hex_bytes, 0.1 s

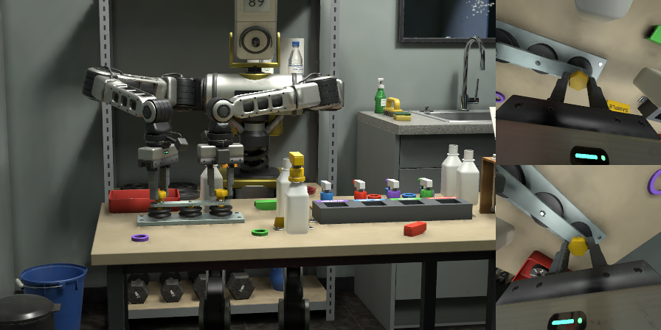R -224 388 1976, 0 100 0, -47 0 -88, 35. L -70 387 1996, 0 100 0, 97 0 23, 35. Base. Camera 464, 0 16 99, 100 0 0

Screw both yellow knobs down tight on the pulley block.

8008008008017FE808FFF7FA8057FC800800800FEC800800800
